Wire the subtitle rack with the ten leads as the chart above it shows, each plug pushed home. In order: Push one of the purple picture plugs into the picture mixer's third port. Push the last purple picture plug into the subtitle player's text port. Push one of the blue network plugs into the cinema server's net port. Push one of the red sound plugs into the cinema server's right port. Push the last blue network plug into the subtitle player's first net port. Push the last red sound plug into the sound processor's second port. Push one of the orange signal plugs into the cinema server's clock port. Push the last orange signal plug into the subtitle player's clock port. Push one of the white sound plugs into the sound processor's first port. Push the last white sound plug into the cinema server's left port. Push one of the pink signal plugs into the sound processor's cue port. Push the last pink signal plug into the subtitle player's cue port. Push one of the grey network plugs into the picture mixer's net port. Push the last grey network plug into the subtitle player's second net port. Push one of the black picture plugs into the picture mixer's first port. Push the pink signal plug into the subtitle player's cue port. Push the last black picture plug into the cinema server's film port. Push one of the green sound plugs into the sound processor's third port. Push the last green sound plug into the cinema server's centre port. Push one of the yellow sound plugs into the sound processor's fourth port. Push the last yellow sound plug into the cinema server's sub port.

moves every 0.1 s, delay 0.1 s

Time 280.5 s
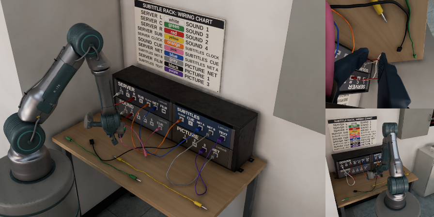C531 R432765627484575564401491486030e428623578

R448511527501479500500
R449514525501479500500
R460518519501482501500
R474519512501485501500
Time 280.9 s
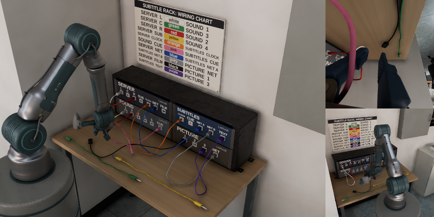C531 R412770638466574558409491458030e423629591

R488513505500491500500
R496505501
hold
hold
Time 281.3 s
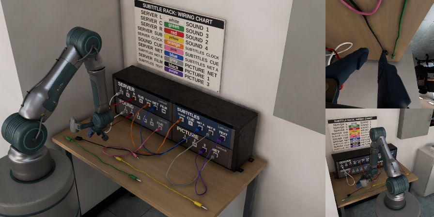C531 R408775640460574554414491449030e424633594

hold
hold
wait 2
R500499500
hold
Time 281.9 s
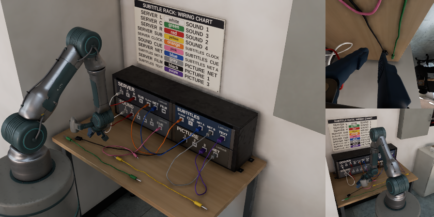C531 R408775640460574554414491449030e424633594

hold
hold
R500496500501506500491
R502492500501513501500
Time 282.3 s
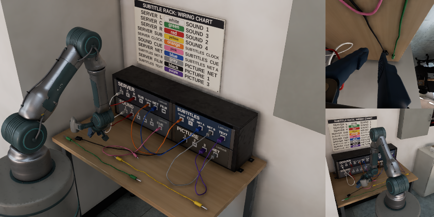C531 R408775641462574555413491451030e423632594

R505489500500518501500
R508488501500520500500
R511489501500520500500
R514490501501520500500
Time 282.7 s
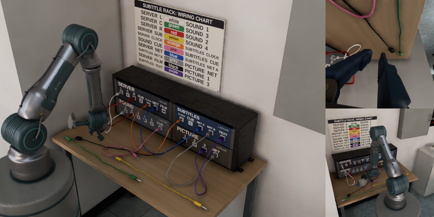C531 R411771641477574563403491476021e420628593

R516492500501520500500
R516493500500520500500
R516494499500520500500
R516495499501520500500
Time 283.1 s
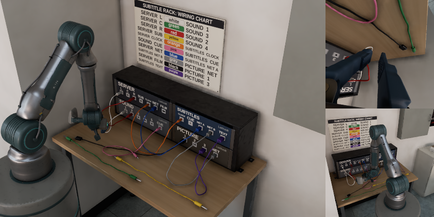C531 R418768641495574567401490504021e416625592

R517496498501520500500
R517496498500520500500
R517496498500520500500
R517497497501520500500
